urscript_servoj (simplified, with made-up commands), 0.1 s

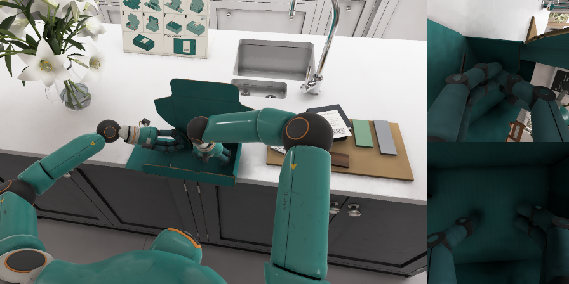R joints 118 34 -110 94 -85 59 -7, 505 -31 22, 26 -6 -96, -3 -100 5, 48, tips 0 -33 145, 12 33 147, -12 32 147. L joints 53 56 -42 95 -73 44 -45, 542 91 47, 28 -82 -49, 17 -46 87, 0, tips 0 6 143, 12 -3 146, -12 -3 146. Torso joints 476. Base. Camera -15 -153 824, 59 13 -80, 16 -99 -5
right: servoj([2.0638, 0.5942, -1.9225, 1.6340, -1.4791, 1.0257, -0.1243])
right: rq_move(157)
right: set_thumb([0.000, -0.033, 0.145])
right: set_index([0.012, 0.033, 0.147])
right: set_middle([-0.012, 0.032, 0.147])
left: servoj([0.9250, 0.9734, -0.7256, 1.6568, -1.2737, 0.7732, -0.7800])
left: rq_move(255)
left: set_thumb([0.000, 0.006, 0.143])
left: set_index([0.012, -0.003, 0.146])
left: set_middle([-0.012, -0.003, 0.146])
set_torso([0.476])
set_base([0.000, 0.000, 0.0000])

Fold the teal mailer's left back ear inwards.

right: servoj([2.0554, 0.5799, -1.9322, 1.6277, -1.4874, 1.0221, -0.1164])
right: rq_move(138)
right: set_thumb([0.000, -0.041, 0.147])
right: set_middle([-0.012, 0.034, 0.147])
left: servoj([0.9005, 0.9935, -0.6830, 1.6369, -1.2053, 0.8333, -0.8709])
left: rq_move(254)
left: set_thumb([0.000, 0.008, 0.143])
left: set_index([0.012, -0.004, 0.146])
